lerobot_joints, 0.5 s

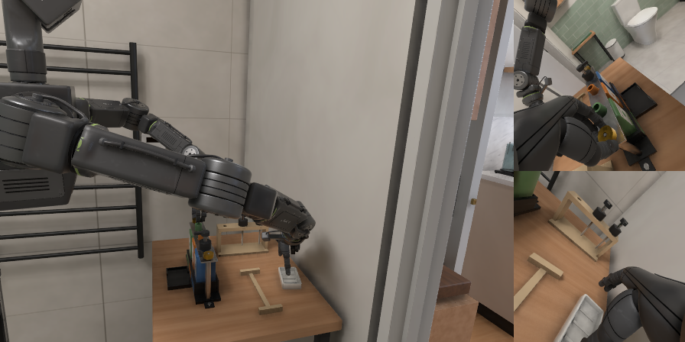R joints 74 24 -106 52 130 -34 -65, 632 -104 56, 8 2 -100, 38 92 5, 81, tips 13 -10 103, 20 89 104, 5 90 105, -8 34 55, -18 33 50. L joints 90 48 -115 105 114 -38 -54, 444 118 131, 0 1 -100, 3 100 1, 14, tips 22 -25 104, 19 -57 106, 4 -47 103, -9 -36 47, -18 -35 43. Torso joints 785. Base. Camera 155 -821 517, 45 86 -23, 89 -45 4
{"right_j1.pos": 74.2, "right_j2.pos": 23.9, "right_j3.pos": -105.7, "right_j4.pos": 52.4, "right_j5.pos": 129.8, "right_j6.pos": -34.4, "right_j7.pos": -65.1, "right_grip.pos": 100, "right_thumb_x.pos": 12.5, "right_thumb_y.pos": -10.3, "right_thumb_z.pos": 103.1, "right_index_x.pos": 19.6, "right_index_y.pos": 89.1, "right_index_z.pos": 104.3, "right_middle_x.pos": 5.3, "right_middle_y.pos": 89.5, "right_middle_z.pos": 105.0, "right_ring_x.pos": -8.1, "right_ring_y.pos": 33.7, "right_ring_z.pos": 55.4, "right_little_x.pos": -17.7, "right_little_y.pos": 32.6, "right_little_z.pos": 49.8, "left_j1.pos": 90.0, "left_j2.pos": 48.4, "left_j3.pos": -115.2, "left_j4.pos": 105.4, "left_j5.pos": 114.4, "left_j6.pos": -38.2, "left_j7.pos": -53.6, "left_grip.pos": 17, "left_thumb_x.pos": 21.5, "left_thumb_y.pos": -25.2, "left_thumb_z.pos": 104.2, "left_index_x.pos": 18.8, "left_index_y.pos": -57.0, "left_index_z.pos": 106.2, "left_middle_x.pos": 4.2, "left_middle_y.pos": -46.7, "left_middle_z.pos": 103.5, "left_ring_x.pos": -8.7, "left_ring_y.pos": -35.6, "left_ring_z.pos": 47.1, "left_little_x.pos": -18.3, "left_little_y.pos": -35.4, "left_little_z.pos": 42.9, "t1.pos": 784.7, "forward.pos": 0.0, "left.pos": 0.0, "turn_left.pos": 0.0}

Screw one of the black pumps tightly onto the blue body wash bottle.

{"right_j1.pos": 74.3, "right_j2.pos": 24.3, "right_j3.pos": -105.8, "right_j4.pos": 53.3, "right_j5.pos": 129.7, "right_j6.pos": -33.7, "right_j7.pos": -64.9, "right_grip.pos": 100, "right_thumb_x.pos": 12.6, "right_thumb_y.pos": -10.4, "right_thumb_z.pos": 103.0, "right_index_x.pos": 19.6, "right_index_y.pos": 89.7, "right_index_z.pos": 103.7, "right_middle_x.pos": 5.3, "right_middle_y.pos": 89.6, "right_middle_z.pos": 105.0, "right_ring_x.pos": -8.1, "right_ring_y.pos": 33.6, "right_ring_z.pos": 55.4, "right_little_x.pos": -17.5, "right_little_y.pos": 32.6, "right_little_z.pos": 49.6, "left_j1.pos": 85.7, "left_j2.pos": 45.2, "left_j3.pos": -108.9, "left_j4.pos": 98.8, "left_j5.pos": 121.5, "left_j6.pos": -51.4, "left_j7.pos": -73.7, "left_grip.pos": 1, "left_thumb_x.pos": 14.2, "left_thumb_y.pos": -49.0, "left_thumb_z.pos": 95.6, "left_index_x.pos": 18.3, "left_index_y.pos": -38.4, "left_index_z.pos": 100.6, "left_middle_x.pos": 5.1, "left_middle_y.pos": -41.5, "left_middle_z.pos": 99.8, "left_ring_x.pos": -9.1, "left_ring_y.pos": -35.9, "left_ring_z.pos": 46.8, "left_little_x.pos": -17.9, "left_little_y.pos": -35.4, "left_little_z.pos": 42.8, "t1.pos": 784.7, "forward.pos": 0.1, "left.pos": 0.0, "turn_left.pos": 0.0}
